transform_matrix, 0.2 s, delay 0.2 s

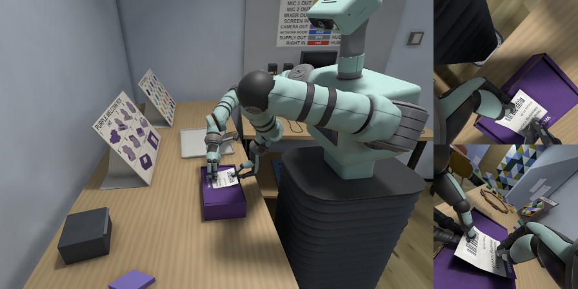R 457 -12 85, 0 27 -96, 33 91 26, 0, tips 12 35 104, 18 42 105, 3 41 105. L 385 -15 82, 90 2 -43, 43 1 90, 0, tips 15 -34 104, 18 -42 105, 5 -39 105. Base. Camera 509 670 590, -8 -87 -48, -99 10 -2
right matrix: -0.944 0.329 0.002 0.457 0.317 0.908 0.274 -0.012 0.088 0.259 -0.962 0.085; gripper: 0.000; thumb: 0.012 0.035 0.104; index: 0.018 0.042 0.105; middle: 0.003 0.041 0.105
left matrix: -0.026 0.434 0.900 0.385 1.000 0.013 0.022 -0.015 -0.002 0.901 -0.435 0.082; gripper: 0.000; thumb: 0.015 -0.034 0.104; index: 0.018 -0.042 0.105; middle: 0.005 -0.039 0.105
base: 0.000 0.000 0.000

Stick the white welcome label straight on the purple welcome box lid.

right matrix: -0.944 0.330 0.004 0.452 0.318 0.907 0.274 -0.013 0.087 0.260 -0.962 0.071; thumb: 0.014 0.049 0.098; index: 0.016 0.032 0.102; middle: 0.004 0.036 0.103
left matrix: -0.026 0.440 0.897 0.384 1.000 0.012 0.023 -0.015 0.000 0.898 -0.441 0.080; thumb: 0.016 -0.060 0.091; index: 0.015 -0.025 0.097; middle: 0.004 -0.033 0.101
